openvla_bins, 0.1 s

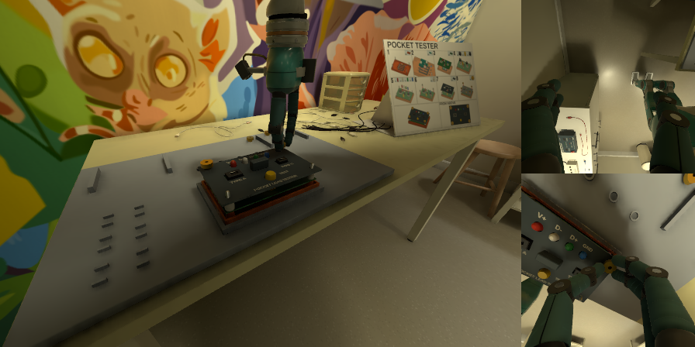R 39 -63 352, 1 84 55, 32 -52 79, 9, tips 0 -13 145, 12 13 146, -12 12 146. L -558 -82 -220, 0 86 51, 86 -27 44, 126, tips 0 75 145, 12 -74 147, -12 -74 147. Base. Head -31 31. Camera 203, 0 -86 -51

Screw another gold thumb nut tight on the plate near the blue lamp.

128 128 128 128 167 152 0 128 128 128 128 128 128 128 128 128 128 128 128 128 128 128 255 128 128 128 128 128 128 128 128 128 128 128 128 128 128
